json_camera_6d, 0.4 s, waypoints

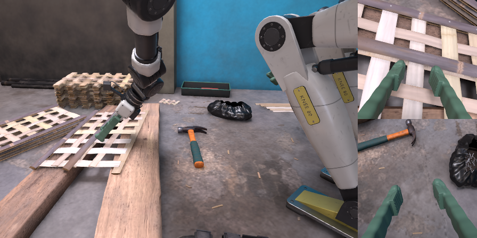R 353 -156 1018, -59 70 40, 8 -44 90, 50. L -261 48 947, -66 66 35, 6 -42 91, 40. Camera 535, 0 -91 -42
{"right": {"position": [0.353, -0.156, 1.018], "rotation": [-0.801, -0.563, -0.202, 0.082, -0.438, 0.895], "gripper": 0.050}, "left": {"position": [-0.261, 0.048, 0.947], "rotation": [-0.745, -0.622, -0.239, 0.060, -0.419, 0.906], "gripper": 0.040}}

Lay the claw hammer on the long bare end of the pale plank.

{"right": {"position": [0.353, -0.156, 1.018], "rotation": [-0.802, -0.563, -0.201, 0.082, -0.438, 0.895], "gripper": 0.050}, "left": {"position": [-0.210, 0.015, 0.954], "rotation": [-0.758, -0.652, -0.018, 0.278, -0.349, 0.895], "gripper": 0.040}}
